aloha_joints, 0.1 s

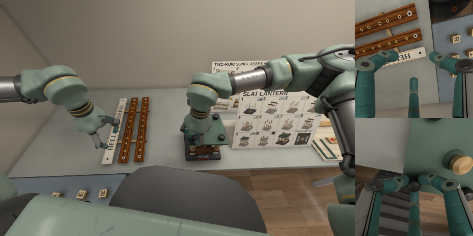R joints 99 16 -103 118 -114 91 -10, 381 -18 975, 0 0 -100, -12 -99 0, 21, tips 0 -18 145, 16 8 145, -16 10 145. L joints 121 71 -124 139 -116 96 -118, 319 322 999, 0 0 -100, -89 -45 0, 62, tips 0 39 147, 34 -19 147, -34 -19 146. Torso joints 400. Base. Head 8 50. Camera 102 13 1430, 63 9 -77, 14 -99 0
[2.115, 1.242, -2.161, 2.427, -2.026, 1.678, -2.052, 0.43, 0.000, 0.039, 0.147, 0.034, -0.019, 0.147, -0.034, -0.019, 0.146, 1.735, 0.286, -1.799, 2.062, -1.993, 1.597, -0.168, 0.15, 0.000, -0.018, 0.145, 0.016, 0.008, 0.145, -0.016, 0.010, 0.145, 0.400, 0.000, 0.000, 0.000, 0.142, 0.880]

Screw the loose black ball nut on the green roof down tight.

[2.116, 1.243, -2.162, 2.428, -2.027, 1.679, -2.052, 0.43, 0.000, 0.039, 0.146, 0.034, -0.019, 0.147, -0.033, -0.019, 0.147, 1.681, 0.294, -1.733, 2.061, -2.052, 1.688, 0.401, 0.04, 0.000, -0.002, 0.137, -0.007, -0.002, 0.131, 0.005, -0.003, 0.131, 0.400, 0.000, 0.000, 0.000, 0.142, 0.880]
